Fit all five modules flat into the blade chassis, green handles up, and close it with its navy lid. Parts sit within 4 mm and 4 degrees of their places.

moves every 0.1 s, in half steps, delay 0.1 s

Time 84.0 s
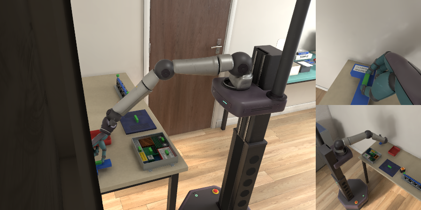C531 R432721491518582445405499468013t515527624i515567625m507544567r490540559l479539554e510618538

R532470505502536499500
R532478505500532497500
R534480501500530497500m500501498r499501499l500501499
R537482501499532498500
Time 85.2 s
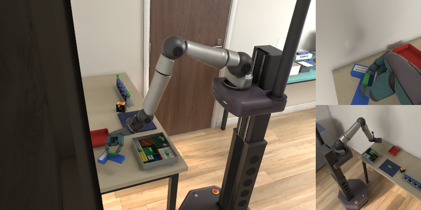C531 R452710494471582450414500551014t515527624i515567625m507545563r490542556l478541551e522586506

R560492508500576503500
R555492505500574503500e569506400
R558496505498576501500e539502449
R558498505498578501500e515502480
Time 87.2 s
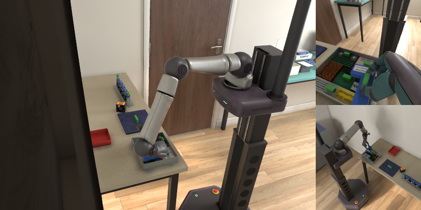C531 R500715503477580555592499540014t515527624i515567625m507545563r490542556l478541551e519605502

hold
hold
hold
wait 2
R500498503
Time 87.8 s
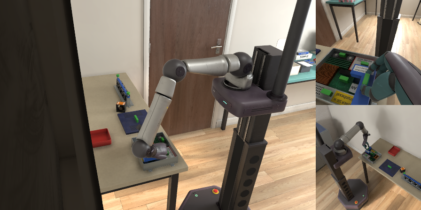C531 R501717503480580556594499535014t515527624i515567625m507545563r490542556l478541551e518608504

hold
R499498506
R501498504
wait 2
R501498502500502500500
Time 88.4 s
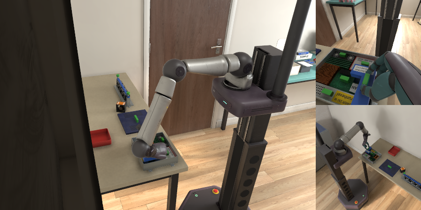C531 R500717503480580556594499535014t515527624i515567625m507545563r490542556l478541551e518608504

R501502502501504502500
R500506503501506502500e493520511
R500508503e492524512
R500510503e491524515
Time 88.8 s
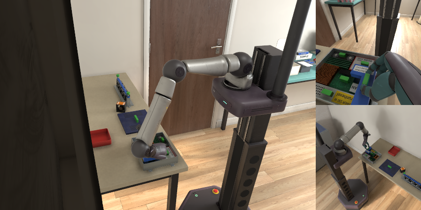C531 R500717503480580557594500533014t515527624i515567625m507545563r490542556l478541551e518609504

R501512502
R501512502
R501512502
R500512500
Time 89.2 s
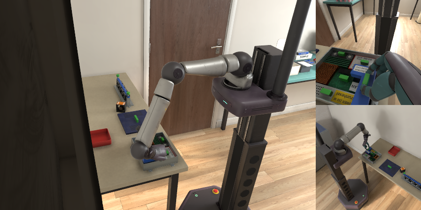C531 R500719503481580557595500532014t515527624i515567625m507545563r490542556l478541551e517612506

R499510498
R500510497
R502512499
R500512500
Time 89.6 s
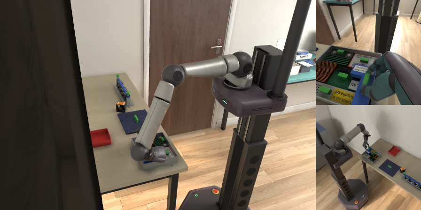C531 R500722503481580557595500532014t515527624i515567625m507545563r490542556l478541551e517615505

R501512502
R501512502
R501512502
R501512502
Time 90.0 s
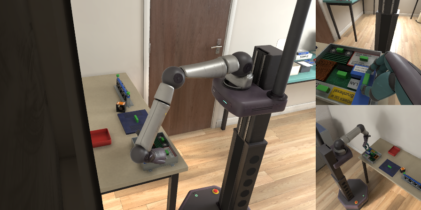C531 R500724502481580557595500532014t515527624i515567625m507545563r490542556l478541551e518617505

R501510502
R501510502
R501512502
R502512503
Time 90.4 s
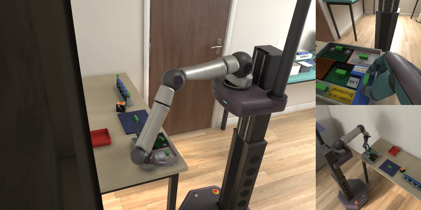C531 R500726502481580557595500532014t514528624i515567625m507545563r490542556l478541551e518619505

R501512504
R501510504
hold
R501502502
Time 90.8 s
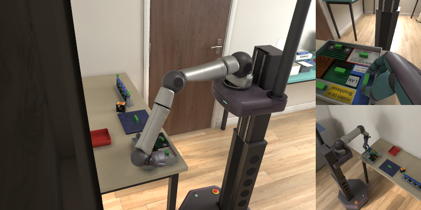C531 R500728502481580557595500532014t514528624i515567625m507545563r490542556l478541551e518621505

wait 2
Rt502511497i501488497r500501500
Rt501505499i500494499
Rt500499500i500501500r500499500
Rt500497500i501503500r500499500
Rt500496500i501504500
Rt500487500i500513500m500499504r500499502l500499502
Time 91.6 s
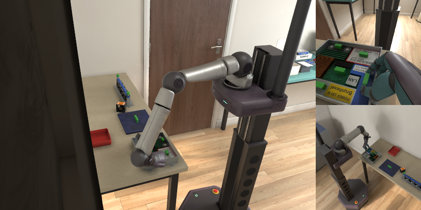C531 R500729502481580557595500532016t515526624i515569625m507545563r490542556l478541551e518622505

Rt500481500i499518500m500499506r500499506l500498505
Rm500500506l500499504
Rm500500506
Rm500500505r500500502l500500502
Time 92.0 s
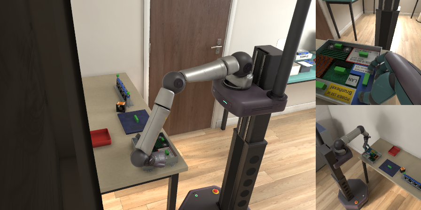C531 R500729502481580557595500532042t514509624i515587626m507544568r490540561l478540555e518622505

Rm500500504r500500502
Rr500500502
Rr500500502l501500502
Rr500500502
hold
Rl500500501
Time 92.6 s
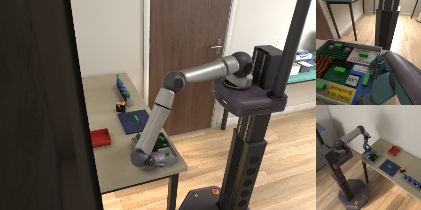C531 R500729502481580557595500532046t515505624i515588625m507544574r490540565l479540558e518622505

R502496503
R502480503
R501456504
R497428522500490500500
R494408551499476498500
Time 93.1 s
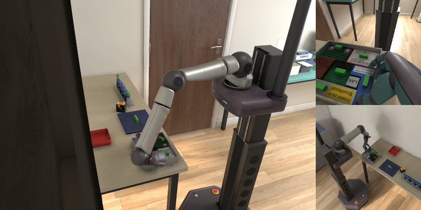C531 R500725503481580557595500533046t515505624i515588625m507544574r490541566l479539559e517616506

R488412591499458498500
R480428626499448498500e498378545
R477452651500440497500
R474468661500434497500
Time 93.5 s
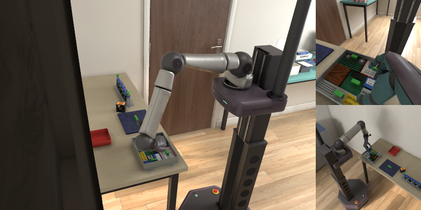C531 R497712514470580552586500550046t515505624i515588625m507544574r490541566l479539559e516600511

R474482666500430497500
R472490668499426498500
R472496670498424497500
R473498669499424496500
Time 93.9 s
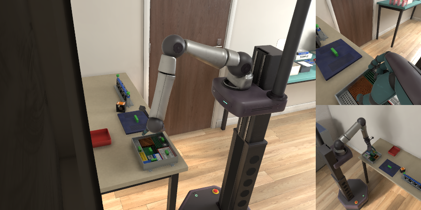C531 R491708541453581536560499580046t515505624i515588625m507544574r490540566l479539559e517586520

R474500661499428496500
R477500648499432496500e493498539
R477502641498438497500e488504568
R477506641499440498500
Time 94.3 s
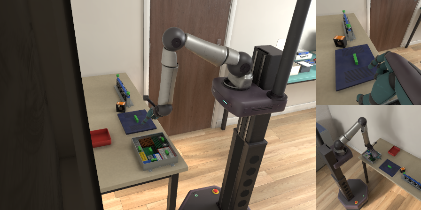C531 R485708568444582513521499598046t515505624i515588625m507544574r490540566l479539559e517581527

R476512644499442498500
R473524644499444498500
R474538638497446500500
R480550610497456500500
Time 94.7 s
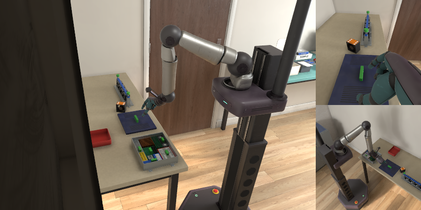C531 R481710590445583493487499599046t515505624i515588625m507544574r490540566l479539559e515584548

R487556574498468501500
R493542536500480503500
R497524512501490502500
hold
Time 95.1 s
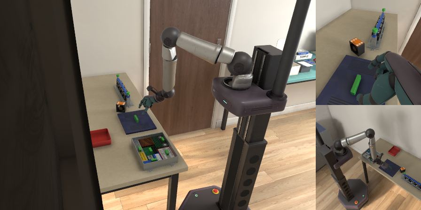C531 R478719605448583481466501594046t515505624i515588625m507544574r490540566l479540559e516592569

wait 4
R502498499
hold
R500498497
hold
hold
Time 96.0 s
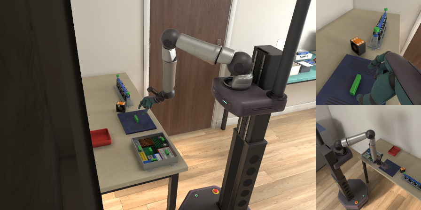C531 R478720605448583480465500594046t515505624i515588625m507544574r490540566l479539559e516593569

hold
R493516495
R483534491
R474546487
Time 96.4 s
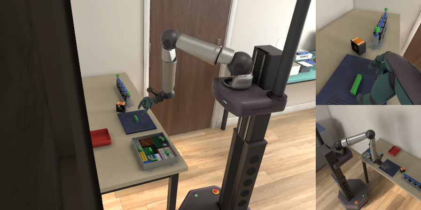C531 R477721605448583480465500594046t515505624i515588625m507544574r490540566l479539559e516594569

R472546487
R476538489
R483532491
R488522494
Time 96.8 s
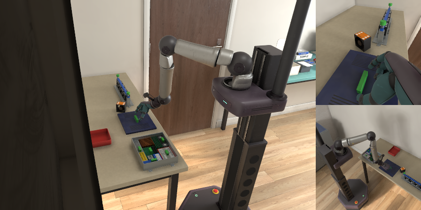C531 R472729603448583480465500594046t515505624i515588625m507544574r490540566l479539559e514601568

R492514496
hold
R500502497
hold
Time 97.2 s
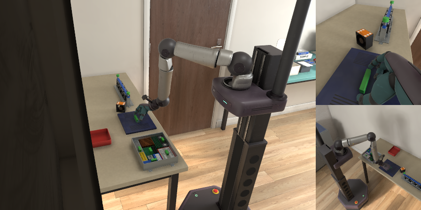C531 R471731602448583480465500594046t515505624i515588625m507544574r490540566l479539559e514605567

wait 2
Rt500513500i500488500
hold
Rt500511500i500489500
Rt501501500i501498500
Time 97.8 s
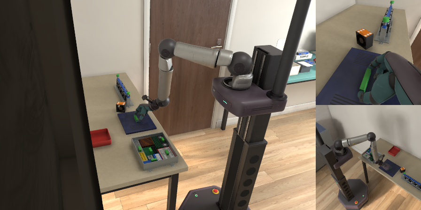C531 R471731602448583480465500594034t514513624i515581626m507544574r490540566l479539559e514605567

Rt501508499i501491499m500500497r500500498l500500498
Rt502515498i502485498r500500497
R502486499t501515498m500500497l501500497
R502466499t501518497i502482497m500500497r500500497
R505436491m500500497r500500497l501501498
R511408476m500500497l500501498e508412471
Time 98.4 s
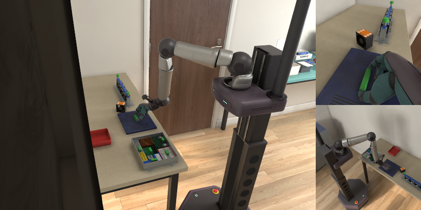C531 R471730602448583480465500594033t514514624i515580625m507544570r490540562l479540556e514603567

R523398446i501482497m500500497r500500497l500500498
R534408411m500500497l500500498
R546432384t503518497m500500497r500501497l500501498
R552454369
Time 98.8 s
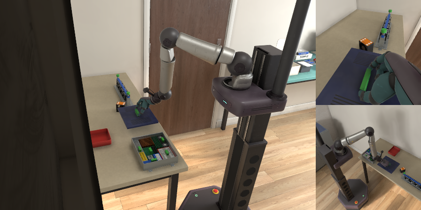C531 R474715595448583481465500594032t514515624i515580625m507544566r491540559l479540553e515588560

R554472363m500501498l500501498
R556484361r499501499
R556492361e502496393
R556496361
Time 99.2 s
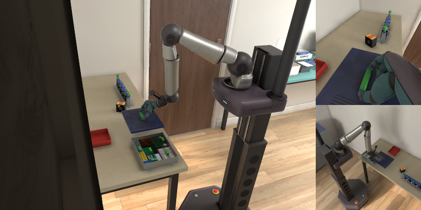C531 R482709572448583481465500594033t515514624i514580625m507545563r490542557l478542551e515581544

R555498360r500501499
R556502361
R554512365
R552526372
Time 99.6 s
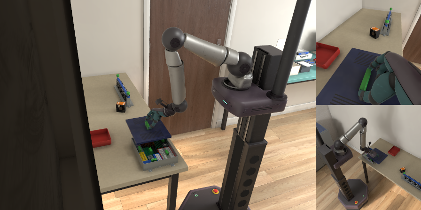C531 R493709545448583481465500594033t515515624i514580625m507545563r490543556l478542551e518583522

R542538395
R530546428
R519542459
hold
